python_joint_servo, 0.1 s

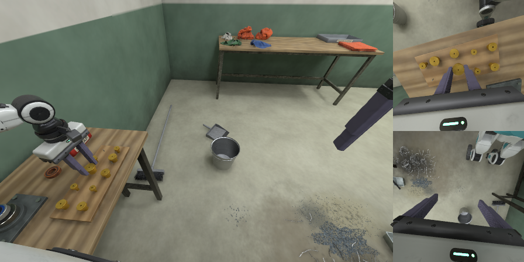R joints 133 59 -109 106 -64 102 -134, 400 -300 325, 0 0 -100, 0 100 0, 128. L joints 83 89 -94 109 86 -79 110, 355 468 76, 0 0 -100, -100 -1 0, 36. Torso joints 374. Base. Camera 150 17 546, 70 15 -70, 21 -98 0
right.servo_j([2.323, 1.028, -1.907, 1.844, -1.123, 1.775, -2.343])
right.gripper.move(0.128)
left.servo_j([1.442, 1.561, -1.646, 1.905, 1.504, -1.380, 1.928])
left.gripper.move(0.036)
torso.move(0.374)
base.move(0.000, 0.000, 0.000)

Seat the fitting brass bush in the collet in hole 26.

left.servo_j([1.489, 1.578, -1.575, 1.920, 1.545, -1.494, 1.921])
left.gripper.move(0.000)
